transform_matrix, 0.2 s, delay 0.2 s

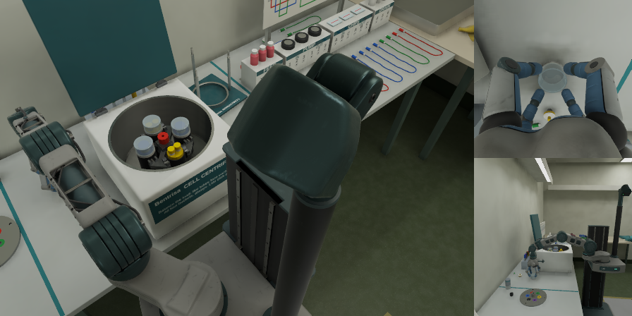R 160 -666 45, 0 0 -100, 71 -70 0, 59, tips 0 -39 156, 39 0 157, 0 39 157, -39 0 156. Base. Camera 160 301 1053, -39 -50 -77, -78 62 -1
matrix: 0.704 0.710 -0.002 0.160 0.710 -0.704 0.004 -0.666 0.001 -0.004 -1.000 0.045; gripper: 0.059; thumb: 0.000 -0.039 0.156; index: 0.039 0.000 0.157; middle: 0.000 0.039 0.157; ring: -0.039 0.000 0.156
base: 0.000 0.000 0.000

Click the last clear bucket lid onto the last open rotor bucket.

matrix: 0.704 0.710 -0.002 0.160 0.710 -0.704 0.004 -0.666 0.001 -0.004 -1.000 0.069; gripper: 0.064; thumb: 0.000 -0.042 0.157; index: 0.041 0.000 0.157; middle: 0.000 0.041 0.157; ring: -0.042 0.000 0.157
